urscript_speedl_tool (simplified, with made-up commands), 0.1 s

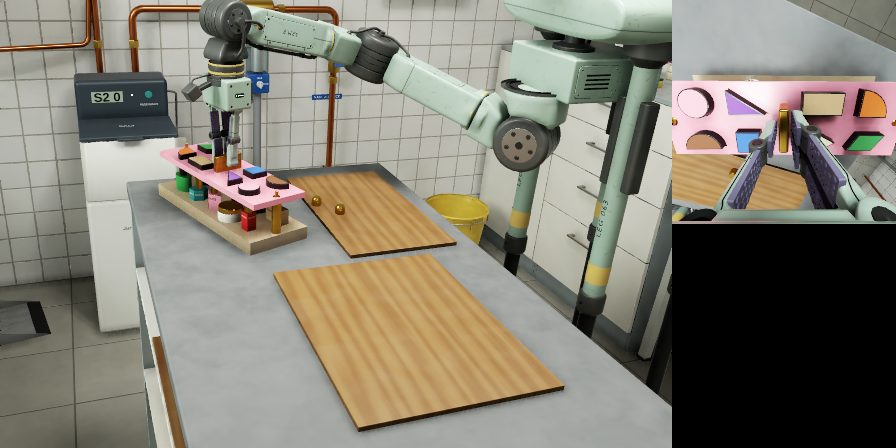R -181 421 1225, 0 100 0, -65 0 76, 18. Base. Camera 545, 2 41 91, 100 -5 0

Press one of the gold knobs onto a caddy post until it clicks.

speedl(in_tool([-0.013, -0.008, -0.105, 0.00, 0.00, 0.00]), a=5)
rq_move(217)
set_base([0.000, 0.000, 0.00])
